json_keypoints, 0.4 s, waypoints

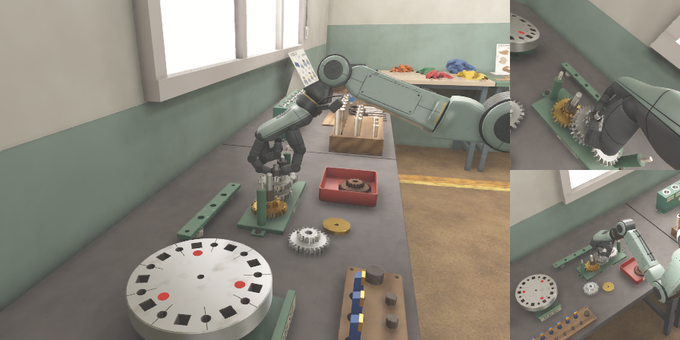R 637 22 76, 0 9 -100, 95 31 3, 9, tips 23 36 128, 24 75 131, 8 54 76, -13 52 67. Base. Camera 417 767 395, 32 -87 -37, -94 -34 -1
{"arm": {"points": [636.4, 11.8, 195.9, 622.9, 17.9, 75.9, 650.7, 26.9, 76.8], "thumb": [23.0, 35.9, 128.5], "index": [23.8, 74.6, 130.7], "middle": [8.1, 53.8, 76.0], "ring": [-13.5, 52.1, 67.3]}, "base": [0.0, 0.0, 0.000]}

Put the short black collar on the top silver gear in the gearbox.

{"arm": {"points": [637.2, 11.3, 199.2, 619.3, 16.9, 79.2, 654.6, 28.0, 80.2], "thumb": [22.6, 28.9, 129.4], "index": [23.9, 81.6, 130.6], "middle": [8.1, 53.8, 77.0], "ring": [-13.4, 52.2, 67.3]}, "base": [0.2, 0.0, 0.000]}
